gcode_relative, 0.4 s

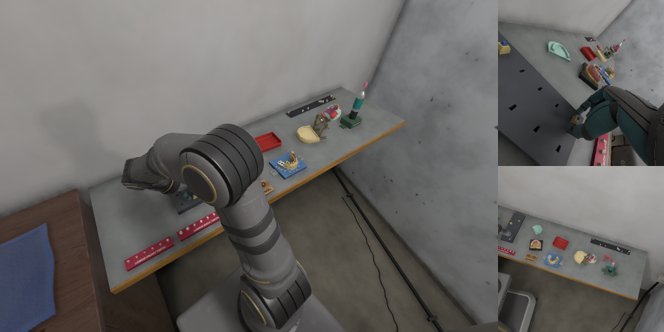R 424 -14 31, 0 -2 -100, -8 -100 2, 13, tips 13 22 105, 13 57 106, 6 37 62. Base. Head -39 48. Camera 1 109 608, 52 -43 -74, -63 -78 0

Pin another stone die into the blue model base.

G91 G1 X0.0 Y0.0 Z0.0 A0.0 B0.0 C0.0 S5.0
M100 (thumb) -0.2 6.1 0.0
M100 (index) 0.0 -4.9 0.0
